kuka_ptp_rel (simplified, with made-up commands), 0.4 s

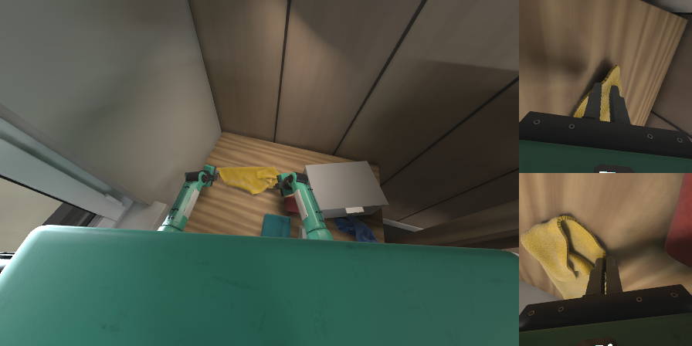R joints 11 -4 -10 68 23 -62 71, 574 -63 830, 25 42 -87, -88 -28 -38, 4. L joints 8 12 -7 72 27 -39 68, 637 280 850, 63 -18 -76, 72 -23 65, 12. Torso joints 926. Base. Head 3 58. Camera 124 5 1702, 53 3 -85, 5 -100 0

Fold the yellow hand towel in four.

R: GRIP(6.3)
L: PTP_REL {A1 -0.05, A2 0.09, A3 0.05, A4 0.25, A5 0.09, A6 -0.22, A7 0.01}
L: GRIP(25.4)
